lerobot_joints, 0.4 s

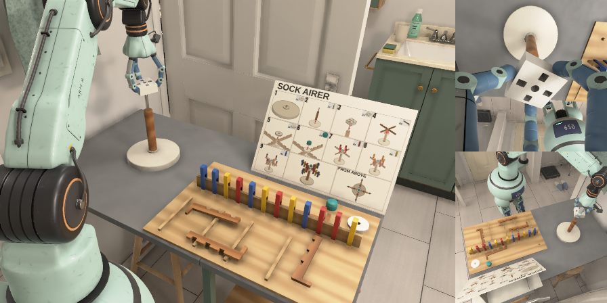R joints -4 41 59 -1 76 143, 625 40 1090, -1 -1 -100, -75 -67 2, 56, tips 0 -30 145, 33 19 146, -35 19 146. Torso joints 315. Base. Camera -402 -337 1540, 83 10 -55, 12 -99 0
{"j1.pos": -4.0, "j2.pos": 41.4, "j3.pos": 59.1, "j4.pos": -1.1, "j5.pos": 75.7, "j6.pos": 142.5, "grip.pos": 40, "thumb_x.pos": 0.0, "thumb_y.pos": -30.2, "thumb_z.pos": 144.8, "index_x.pos": 33.2, "index_y.pos": 19.2, "index_z.pos": 146.3, "middle_x.pos": -34.7, "middle_y.pos": 19.2, "middle_z.pos": 146.1, "t1.pos": 314.6, "forward.pos": 0.0, "left.pos": 0.0, "turn_left.pos": 0.0}

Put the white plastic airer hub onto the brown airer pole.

{"j1.pos": -4.8, "j2.pos": 43.5, "j3.pos": 55.1, "j4.pos": -2.9, "j5.pos": 79.5, "j6.pos": 143.6, "grip.pos": 29, "thumb_x.pos": 0.0, "thumb_y.pos": -28.0, "thumb_z.pos": 144.4, "index_x.pos": 8.1, "index_y.pos": 15.2, "index_z.pos": 138.3, "middle_x.pos": -8.8, "middle_y.pos": 15.2, "middle_z.pos": 138.0, "t1.pos": 314.6, "forward.pos": -0.1, "left.pos": 0.0, "turn_left.pos": 0.0}
